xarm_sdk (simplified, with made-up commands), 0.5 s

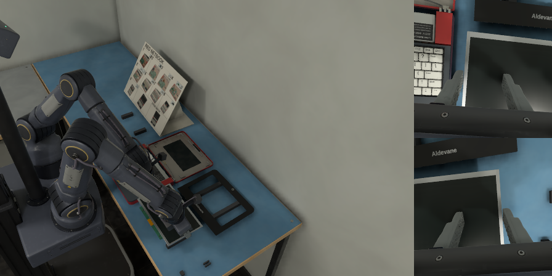R 353 -427 77, 29 9 -95, 1 -100 -9, 57. L 351 -246 77, 30 -8 -95, 2 -100 9, 57. Base. Camera -8 -1016 1160, 44 58 -68, 83 -56 5
right.set_servo_cartesian([353.3, -427.2, 77.3, -174.6, -17.0, -1.3])
right.set_gripper_position(437)
left.set_servo_cartesian([351.4, -246.5, 76.7, 174.6, -17.1, 2.5])
left.set_gripper_position(438)
base.move(0.0, 0.0, 0.0)

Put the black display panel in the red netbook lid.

right.set_servo_cartesian([412.7, -346.4, 96.0, -173.9, -16.9, -1.3])
right.set_gripper_position(431)
left.set_servo_cartesian([410.2, -172.1, 97.0, 173.7, -17.0, 2.6])
left.set_gripper_position(432)
